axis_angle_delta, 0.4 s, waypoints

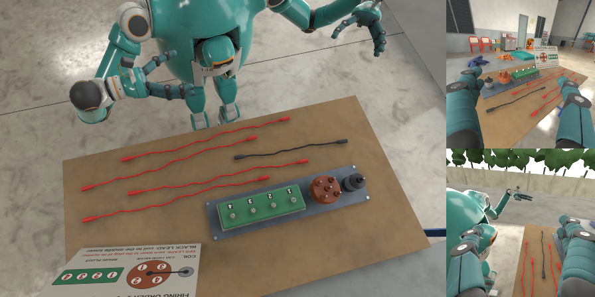R 312 -161 406, -5 100 -8, 99 6 13, 126, tips 0 -72 146, 12 71 147, -12 71 147. L 328 402 334, 74 -67 -8, -67 -74 4, 126, tips 0 72 146, 12 -71 147, -12 -71 147. Base. Camera 738 -191 951, -32 12 -94, 33 94 1

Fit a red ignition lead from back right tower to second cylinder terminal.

right position: 2.1 -0.7 -3.5; rotation: -0.98 0.05 -0.20 9.3; gripper: 9.4; thumb: 0.0 1.5 0.0; index: 0.0 -2.0 0.0; middle: 0.0 -2.0 0.0
left position: 2.5 -4.3 -2.6; rotation: 0.88 0.28 -0.37 10.1; gripper: 9.3; thumb: 0.0 -1.6 0.0; index: 0.0 2.0 0.0; middle: 0.0 2.0 0.0
base: 0.0 0.0 0.0
